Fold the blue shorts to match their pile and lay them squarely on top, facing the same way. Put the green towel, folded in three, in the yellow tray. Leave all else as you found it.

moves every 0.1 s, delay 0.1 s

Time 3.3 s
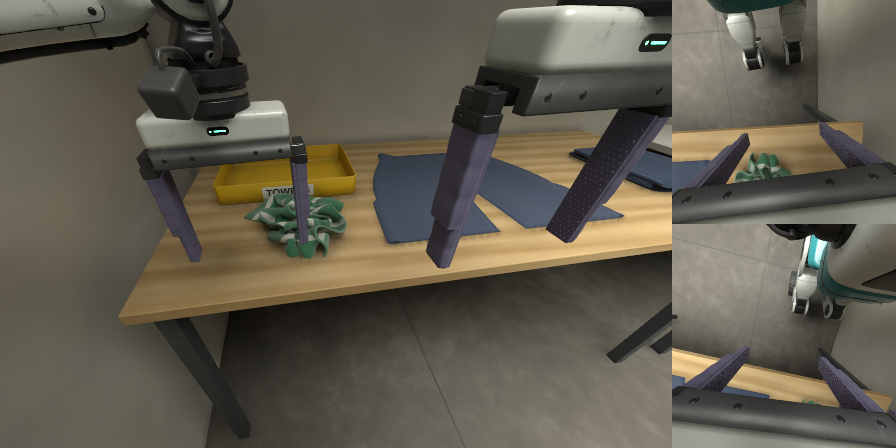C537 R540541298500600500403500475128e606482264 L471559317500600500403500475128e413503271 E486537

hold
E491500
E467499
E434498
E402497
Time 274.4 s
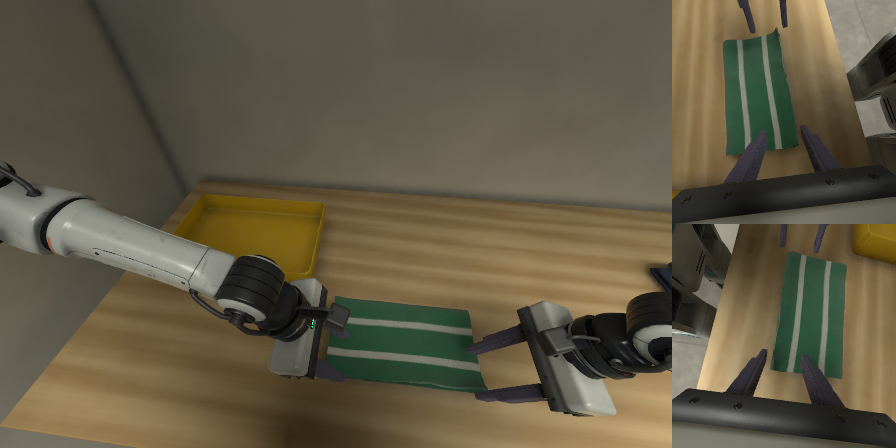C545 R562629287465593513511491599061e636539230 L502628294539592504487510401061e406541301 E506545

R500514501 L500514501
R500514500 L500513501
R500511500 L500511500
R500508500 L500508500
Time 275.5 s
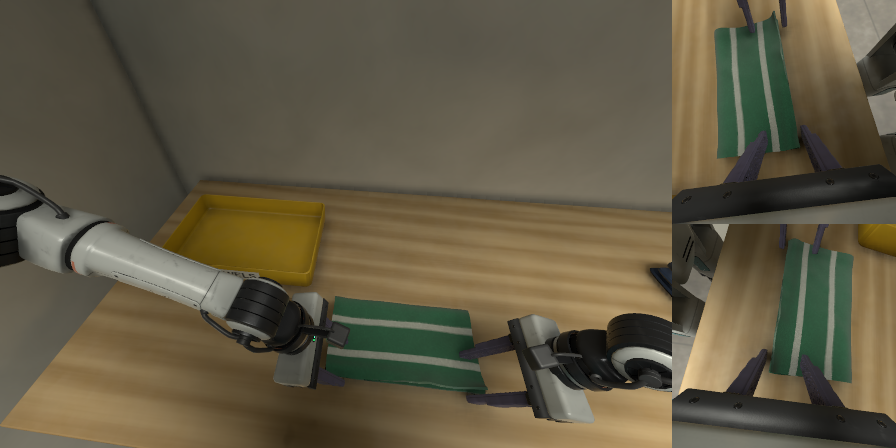C545 R562637288464592515512488599061e636541232 L502637295539592507487512402061e407547301 E506545

R500503500 L499503500
R500503500 L500503500500499501500
R500503500501500500500 L500503500
L500503500
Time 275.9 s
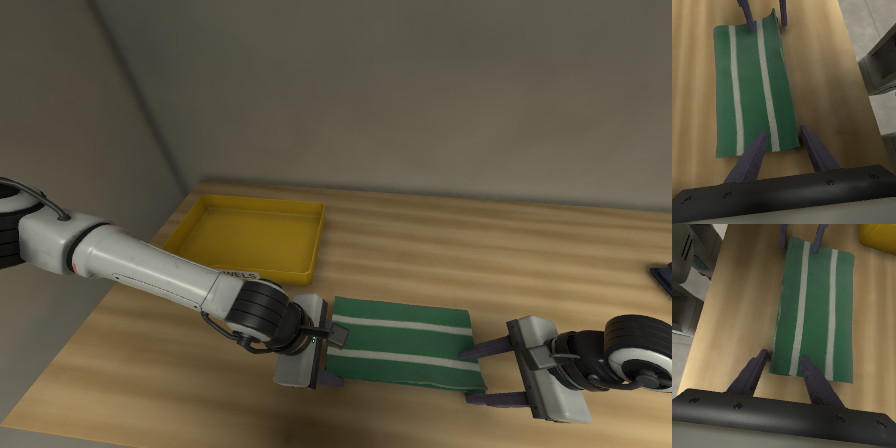C545 R562638288464592515512488599061e636541233 L502638295538592507488512401061e407548301 E506545

R500502500 L500503500
R500503500 L500503500
R500503500 L500503500
R500503500 L500503500
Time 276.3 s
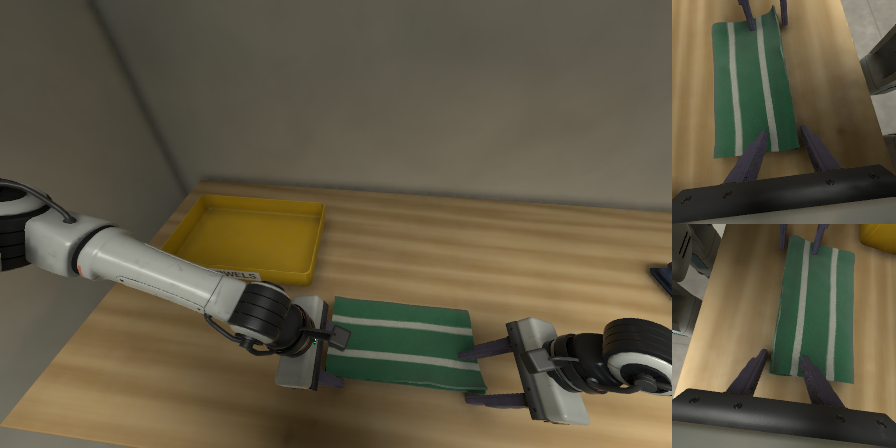C545 R562639288464592516512487599061e635542233 L502639295538592507488512401061e407549301 E506545

R500503500 L499503500
R500504500 L499503500
R500500500 L500500500
hold
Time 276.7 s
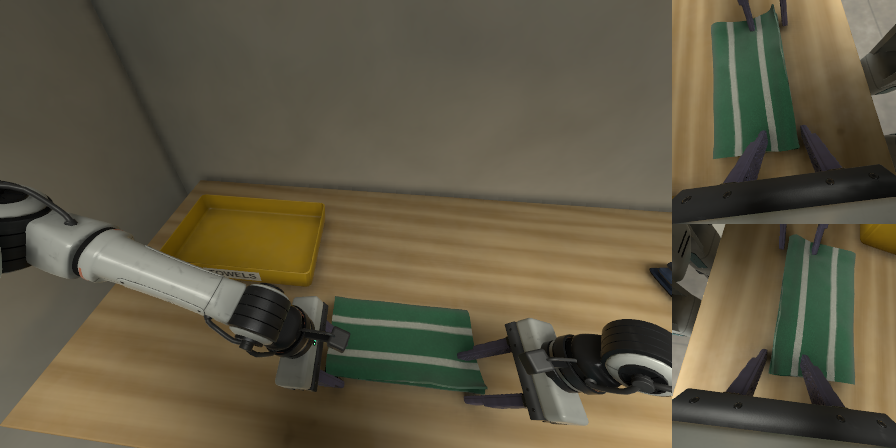C545 R562640288464592516512487598061e635542234 L502640295539592507488513402061e407549301 E506545

hold
hold
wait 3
R500501500 L500502500
hold
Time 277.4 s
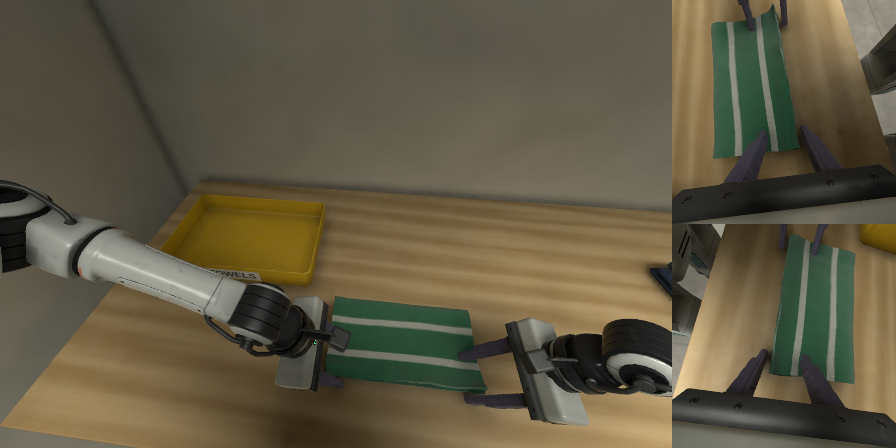C545 R562639288464592516512487598061e635542233 L502639295538592507488513402061e407549301 E506545

hold
R500501501500500500495 L500502500500500500495
R500501502 L501502502
R500501503500500500491 L501502503500500500491
R500501503501500500500 L501502504501500500500
R501501503501500500486 L500502503501500500493
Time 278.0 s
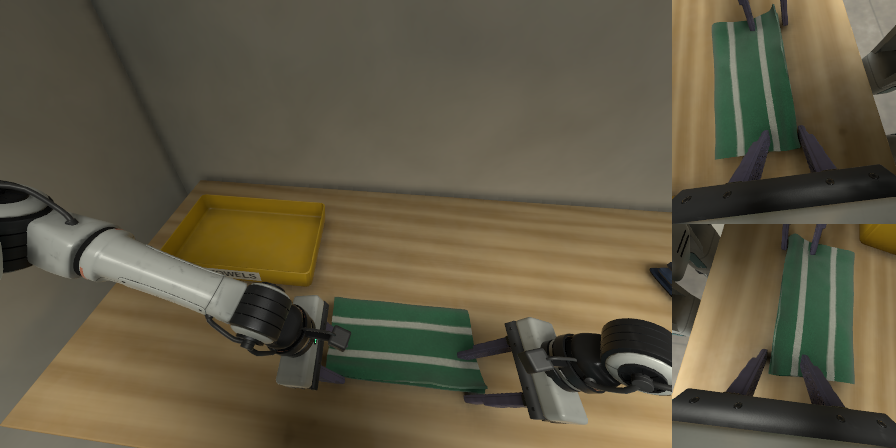C545 R562639289464592517512487598061e635542234 L502640295538592508488513402052e408549301 E506545

R501501502 L500502503
R501501503500501500493 L500503503500500500497
R501502504501501500500 L500502504501499500500
R501502503501500500497 L500502503501499500494
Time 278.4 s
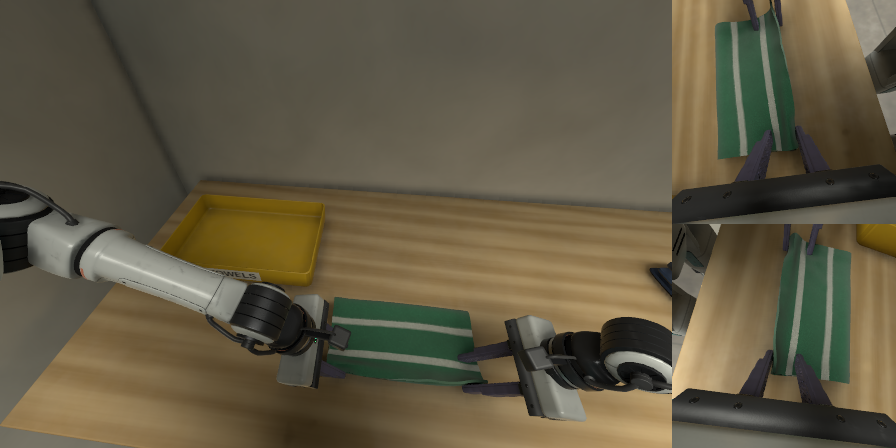C545 R562639290464592518512485598041e635542234 L503640296539592509488515402043e408550301 E506545

R501501503 L500502503
R501501503501500500494 L500503503500500500495
R501502504 L500503504501500500500
R501502503500500499496 L500503503501500501496
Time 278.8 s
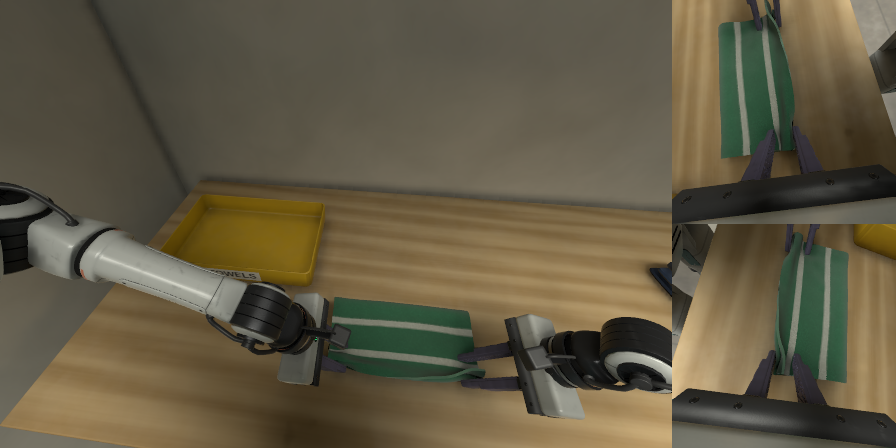C545 R562639291464591520512483598032e635542234 L503640298539591511489516402032e407550301 E506545

R501502504500500499500 L500502504
R501502504501500500490 L500503504500500500490
R501502505501501500490 L500503505500500500490
R502502504500501500490 L499503504500500501490
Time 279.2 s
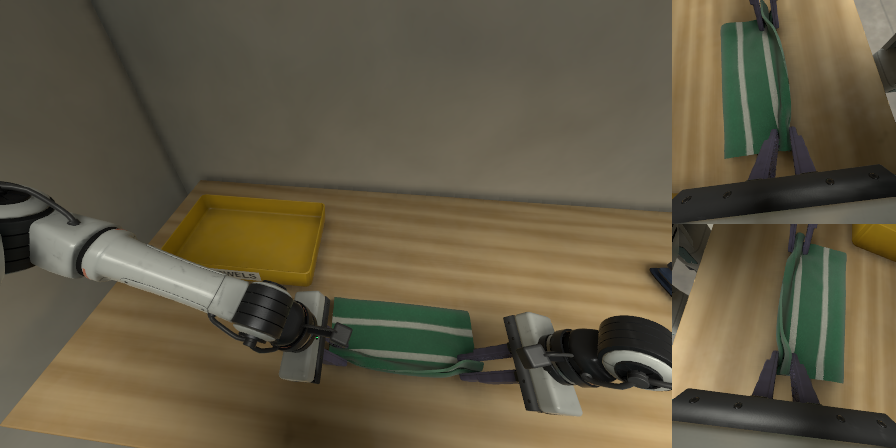C545 R562639293464591521511482598020e635542234 L503639299539591512489518402020e408550301 E506545

R502502503499500500490 L499503504500500501490
R502503502499500499494 L498504502500500501493
R502503501500500499494 L498504501500500501493
L498505501499499501494
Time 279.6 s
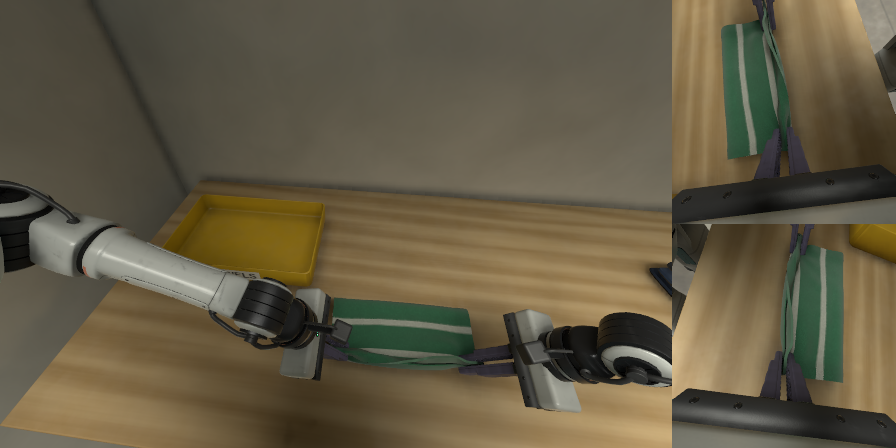C545 R562639294464591521512482598008e635542235 L504639300539591512488518402012e408549302 E506545

L498505501499499501494
L497505500500500501495
L497505500500500501500
hold
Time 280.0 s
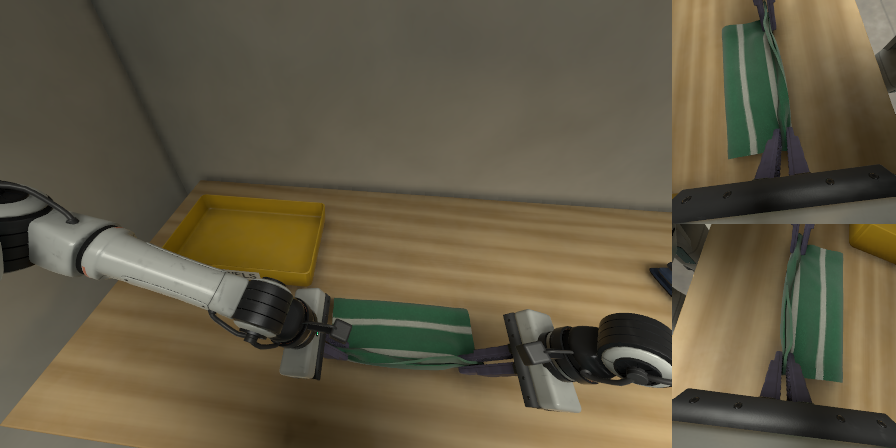C545 R562639294464591521512482598008e635542235 L503639300540591512488518402011e408550301 E506545

hold
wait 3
R502499501 L498500501
R502493501 L498494502
R501486502500501499500 L498487503501500501500
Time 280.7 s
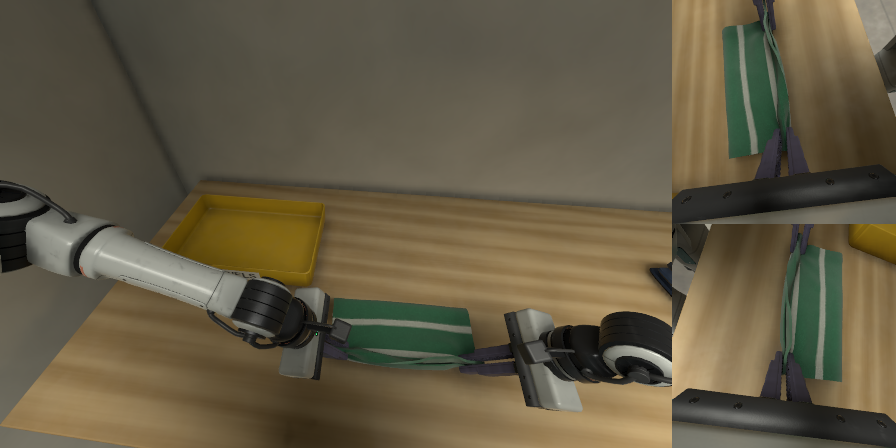C545 R562638294464591521512482598008e635542234 L503638300540591512488518402010e407549301 E506545

R501480505502500499500 L499481504502500501500
R501477506502500499500 L500478506
R501478506501500499500 L501478507502500501500
R501479507502500499500 L501478508502500500500e500484501
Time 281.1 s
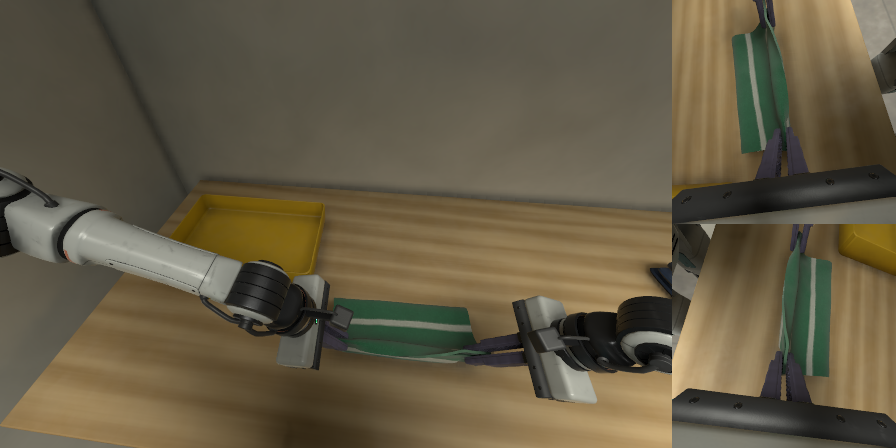C545 R563629296466591523512480597008e636540231 L503629302539591514488520403009e406544301 E506545

R501479509503500499500 L501479509502500500500e499483501
R501479510503500500500 L501479510503500500500e498486500
R502480511502500500500 L501480511503500500500e498487500
R502480512502500500500e500497500 L501480512503500500500e499486499
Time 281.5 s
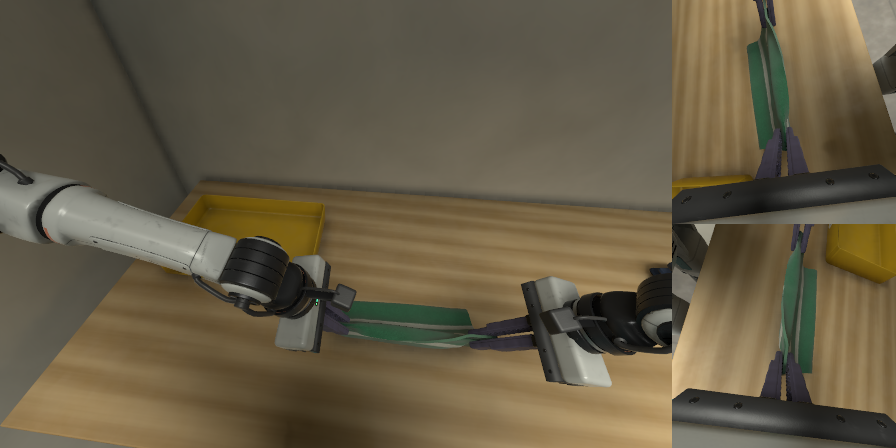C545 R563620299466590526512476596008e636539230 L504620306539591517488523403009e406538302 E506545

R501480512502500499500e500498502 L501481513502500500500
R501480512503500499500e500497502 L502480512502500500500
R501481512503500500500e501496502 L501479512503500499500
R500480512503500500500e500496503 L500480512503500499500
